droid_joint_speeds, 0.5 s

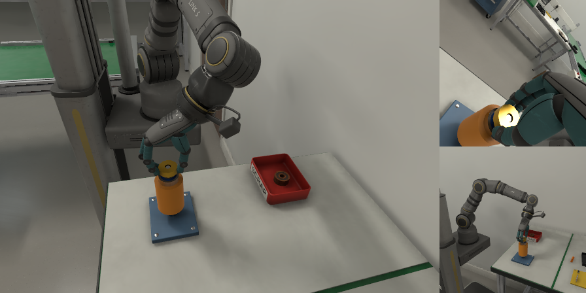R joints 67 23 -7 85 -32 85 115, 88 -429 139, 1 0 -100, -100 4 -1, 27, tips 13 19 104, 17 58 105, 3 58 105. Torso joints 450. Camera 116 -794 467, 14 78 -61, 99 -14 4

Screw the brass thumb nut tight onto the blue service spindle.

[0.04, 0.27, -0.10, -0.40, 0.28, 0.39, 0.39, 0.85, 0.000, 0.000, 0.000, 0.000, 0.000, 0.000, 0.000, 0.000, 0.000, 0.000]
